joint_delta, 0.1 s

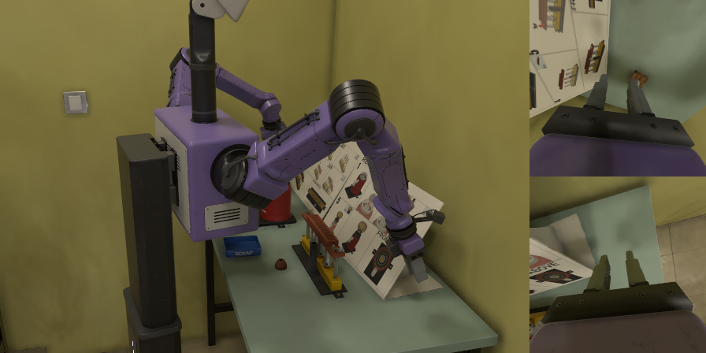R joints 152 38 -1 126 68 31 77, 476 -343 133, 39 -9 -91, -23 -97 0, 30. L joints 159 58 -6 100 93 53 -102, 500 506 165, 26 11 -96, -95 22 -23, 36. Torso joints 839. Base. Camera -335 -1213 814, 39 85 -36, 91 -41 1

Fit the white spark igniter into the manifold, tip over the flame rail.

R498499501498502500499500 L412547534362566587245500 B500500500
